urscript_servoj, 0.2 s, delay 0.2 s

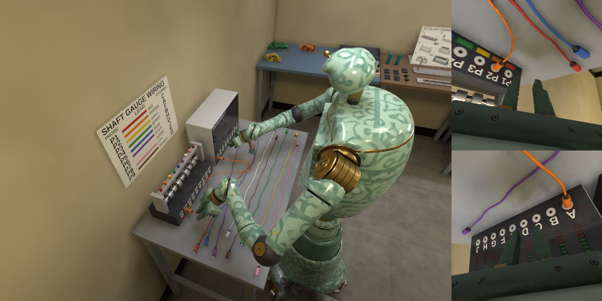R joints 43 23 -62 97 38 -105 111, 539 -144 94, 63 -20 -75, 33 94 2, 23. L joints 33 45 -50 106 42 -100 111, 506 325 87, 55 34 -76, -52 85 0, 23. Torso joints 424. Base. Camera 121 799 1014, 32 -65 -68, -92 -40 -5
servoj([0.7528, 0.4002, -1.0787, 1.6939, 0.6598, -1.8330, 1.9315]) # right
rq_move(202) # right
servoj([0.5777, 0.7842, -0.8790, 1.8563, 0.7303, -1.7498, 1.9312]) # left
rq_move(202) # left
set_torso([0.424])
set_base([0.000, 0.000, 0.0000])

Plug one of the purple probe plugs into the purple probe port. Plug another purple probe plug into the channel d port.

servoj([0.7172, 0.4408, -1.0010, 1.6867, 0.6751, -1.9289, 2.0473]) # right
servoj([0.5044, 0.7288, -0.7816, 1.8715, 0.8279, -2.0865, 2.2779]) # left
